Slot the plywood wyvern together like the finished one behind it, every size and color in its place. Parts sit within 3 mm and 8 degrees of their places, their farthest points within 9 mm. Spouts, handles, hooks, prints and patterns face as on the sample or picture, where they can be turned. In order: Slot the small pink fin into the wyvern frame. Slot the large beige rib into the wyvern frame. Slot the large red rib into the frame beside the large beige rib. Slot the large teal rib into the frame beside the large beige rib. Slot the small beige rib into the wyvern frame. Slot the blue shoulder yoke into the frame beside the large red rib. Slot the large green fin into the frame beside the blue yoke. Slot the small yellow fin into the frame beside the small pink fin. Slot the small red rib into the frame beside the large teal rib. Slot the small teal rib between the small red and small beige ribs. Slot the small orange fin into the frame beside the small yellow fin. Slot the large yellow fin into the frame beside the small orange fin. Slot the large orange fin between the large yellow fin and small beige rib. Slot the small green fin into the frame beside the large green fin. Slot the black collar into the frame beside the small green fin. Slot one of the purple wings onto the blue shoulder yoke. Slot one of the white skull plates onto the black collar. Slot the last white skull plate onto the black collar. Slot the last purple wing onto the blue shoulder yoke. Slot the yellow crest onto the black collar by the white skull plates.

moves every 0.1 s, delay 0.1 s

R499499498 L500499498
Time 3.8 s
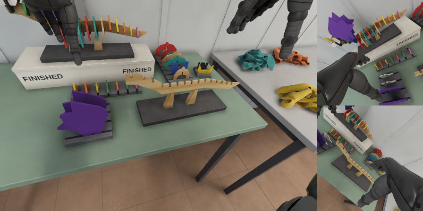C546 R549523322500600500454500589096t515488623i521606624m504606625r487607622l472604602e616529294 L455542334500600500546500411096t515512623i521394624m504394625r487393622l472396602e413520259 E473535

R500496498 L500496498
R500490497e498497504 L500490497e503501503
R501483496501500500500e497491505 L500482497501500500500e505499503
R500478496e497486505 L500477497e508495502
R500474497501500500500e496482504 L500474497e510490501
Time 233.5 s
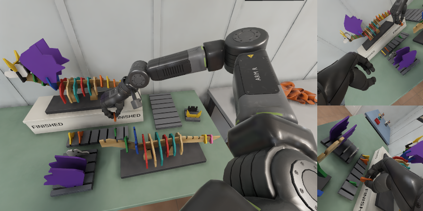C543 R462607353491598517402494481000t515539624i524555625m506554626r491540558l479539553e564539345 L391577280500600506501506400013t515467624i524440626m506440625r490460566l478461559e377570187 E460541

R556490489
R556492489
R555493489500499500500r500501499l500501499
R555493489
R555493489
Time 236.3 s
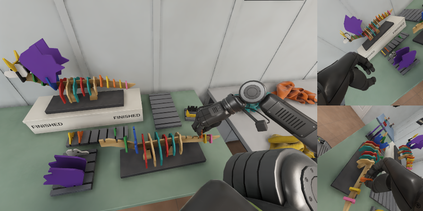C543 R543614338490598516402494479000t515539624i524555625m506554626r490543556l478542550e618581280 L391576280499600506501506400013t515467624i524440626m506440625r490460566l478461559e376570188 E460541

R498503500500496499500
R498504500
R499505501
R499505501t501525489m499486493
R499505500
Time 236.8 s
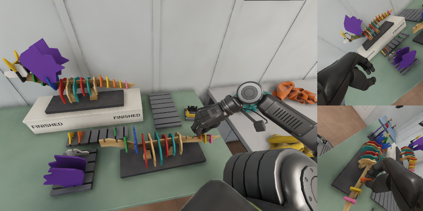C543 R543616338491598516403495476000t515539624i524555625m506554626r490543556l478542550e618581281 L391576280500600506501506400013t515467624i524440626m506440625r490460566l478461559e376570188 E460541

R499504500
R499505500
R500506500
R500507500
R500508500
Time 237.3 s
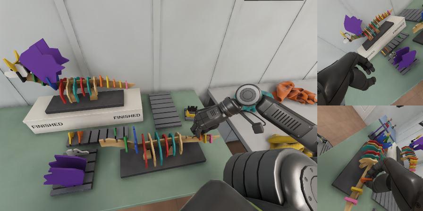C543 R543618338490598516403494476000t513539624i523554625m506555626r490543556l478542550e618581281 L391576280500600506501506400013t515467624i524440626m506440625r490460566l478461559e376570188 E460541

R500508500
R500508500
R500508501e499505498
R500507501t506525490m499485492
hold
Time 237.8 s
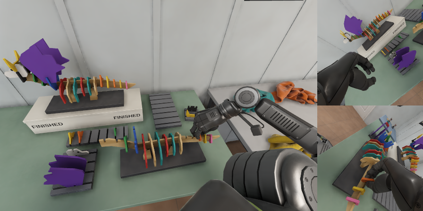C543 R543620338490598517403494476000t511539624i523553624m507555626r490543556l478542550e617582280 L391577280500600506501506400013t515467624i524440626m506440625r490460566l478461559e376570188 E460541

hold
hold
hold
R501502498t503514496i498495499m498493497
R501499498t501500500i501500500m501500500
Rt500499500i500501500m500501500
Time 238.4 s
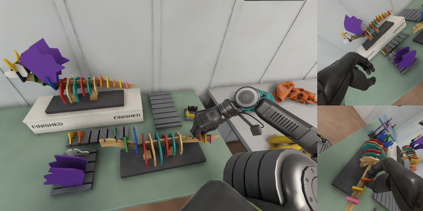C543 R543620338490598516403494476001t512538625i524554625m508555627r490543556l478542550e618582280 L391577280500600506501506400013t515467624i524440626m506440625r490460566l478461559e376570188 E460541

R500499498t500498499i500501499m501501499
R500495497t500498499i500502499m500502499
R500492497t500497500i500502500m501503500
R499493498t501496500i500506500m500507499r500498503l500498503
R499497500t502497500i500506501m498505500r500497504l500499503
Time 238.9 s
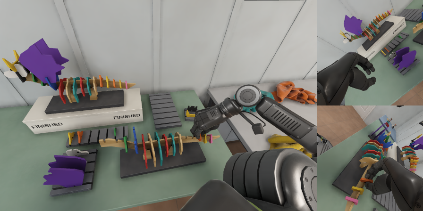C543 R543618338490598516403494476009t513534624i524557624m509559626r490543556l478542551e617581280 L391576280499600506501506400013t515467624i524440626m506440625r490460566l478461559e376570188 E460541

Ri499503501m498503500r500498506l501498506
Rt502504500i499499501m498495500r500499508l501498507
Rt501506500i499496500
Ri500495500m499494499
Rt500505500i500495500m499494500
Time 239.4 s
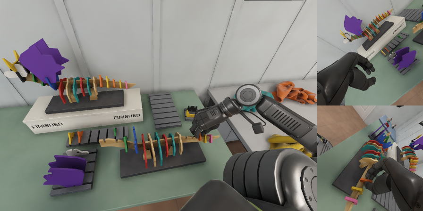C543 R543618338490598516403495476006t515537624i523558625m507557625r490540566l479539559e617581280 L391576280499600506501506400013t515467624i524440626m506440625r490460566l478461559e376570188 E460541

Rt500499500i500495500m500497500
Ri500495500m500500499
Rt501506498i500498499m500496498
Rt502518494i498494497m499492496r500500497l500501498
Rt502522492i498492496m499489495l501500497
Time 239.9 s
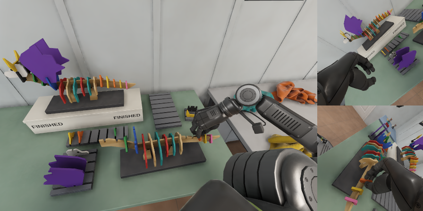C543 R543618338490598516403495476002t515538624i524554625m507555625r490540566l479539559e618581281 L391577280500600506501506400013t515467624i524440626m506440625r490460566l478461559e376570188 E460541

hold
Rt502518493r500500497l501501497
Rr500500497l501501497
Rm499489495
R499499501r500500497l500500498
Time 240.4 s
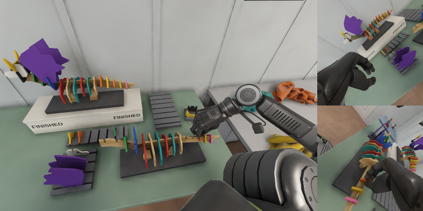C543 R543618338490598516403494476000t515539624i524553625m507555625r490540561l480540554e618581281 L391576280499600506501506400013t515467624i524440626m506440625r490460566l478461559e376570188 E460541

R499497501
R499495501r500501497l500500498
R499492500t502519492i498496498m499488493l500501498
R499489500t502521491i498494497m498486492
R498489500t501523490i498494497m498485491r499501498
